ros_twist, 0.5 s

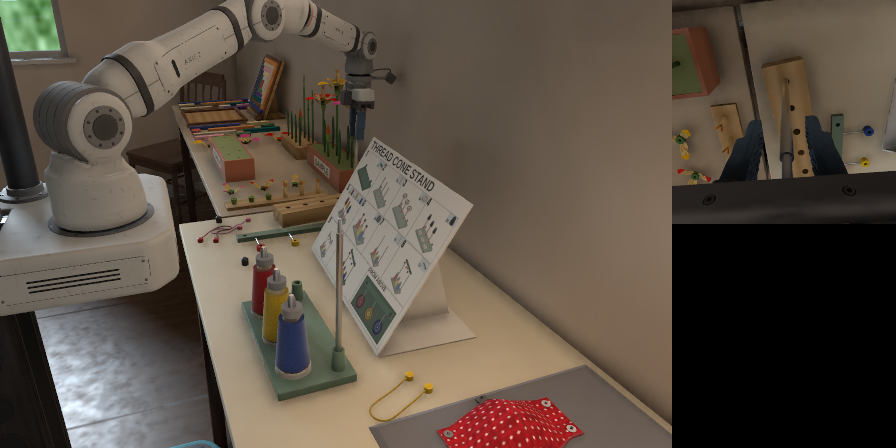R 675 390 215, -3 -3 -100, 0 -100 3, 36. Base. Camera 156 -894 576, 31 86 -41, 94 -34 1

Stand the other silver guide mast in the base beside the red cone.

twist: {linear: {x: -0.001, y: -0.001, z: -0.004}, angular: {x: 0.00, y: 0.00, z: 0.00}}
gripper: {position: 0.000}
cmd_vel: {linear: {x: 0.000, y: 0.000}, angular: {z: 0.000}}
